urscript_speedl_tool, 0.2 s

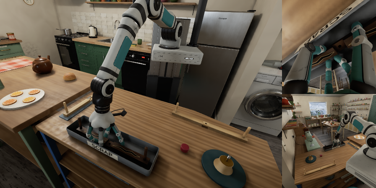R -157 486 396, -9 98 -17, -43 -19 -89, 32, tips 0 -26 147, 92 -30 145, 14 18 146, -14 18 145, -91 -30 144. Camera 510, 2 52 85, 100 -4 0

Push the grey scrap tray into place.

speedl(in_tool([0.000, 0.000, 0.000, 0.00, 0.00, 0.00]), a=5)
rq_move(184)
set_thumb([0.000, -0.009, 0.000])
set_index([0.000, 0.000, 0.000])
set_middle([0.006, 0.006, 0.005])
set_ring([-0.004, 0.009, 0.000])
set_little([0.000, 0.000, 0.000])
